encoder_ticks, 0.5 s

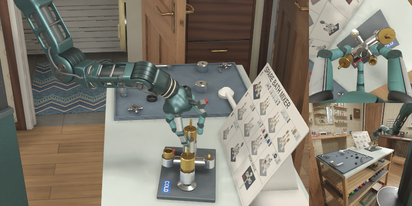R joints 76 22 81 37 -62 126, 279 -496 143, 15 -23 -96, -85 47 -25, 53, tips 0 -35 152, 32 18 152, -28 16 151. Torso joints 811. Base. Camera -717 -1300 956, 64 60 -48, 68 -73 -1
2911,2297,2972,2467,1348,3478,53,0,-35,152,32,18,152,-28,16,151,811,0,0,2048

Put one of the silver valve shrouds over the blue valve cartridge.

2813,2306,3112,2398,1233,3612,62,0,-39,153,35,20,152,-34,20,153,811,0,0,2048
